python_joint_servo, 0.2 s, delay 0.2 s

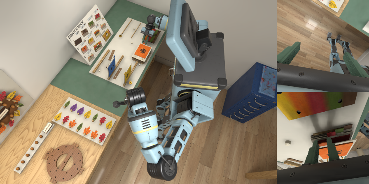R joints -4 52 17 87 85 -87 -88, 317 -503 857, 14 51 -85, -96 27 0, 21. L joints 124 71 -81 128 118 -110 62, 283 320 1229, 0 0 -100, 0 -100 0, 110. Torso joints 513. Base. Camera 260 647 2120, 2 -46 -89, -98 -16 6
right.servo_j([-0.075, 0.910, 0.293, 1.522, 1.490, -1.527, -1.536])
right.gripper.move(0.021)
left.servo_j([2.159, 1.246, -1.409, 2.228, 2.065, -1.926, 1.085])
left.gripper.move(0.110)
torso.move(0.513)
base.move(0.000, 0.000, 0.000)

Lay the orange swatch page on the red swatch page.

right.servo_j([-0.089, 0.908, 0.302, 1.532, 1.487, -1.523, -1.535])
right.gripper.move(0.000)
